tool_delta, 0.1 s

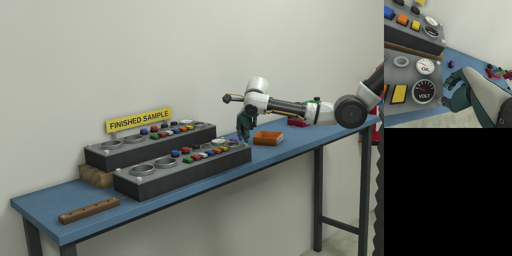R 168 449 1587, -2 100 -1, -18 0 98, 22, tips 14 28 124, 24 66 126, 6 65 125, -10 40 66, -21 39 59. Base. Camera 535, -1 24 97, 100 6 0

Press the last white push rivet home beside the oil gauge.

R497499512499498500499t502501500i500500500m500500500r500501500l499500499 B500500500
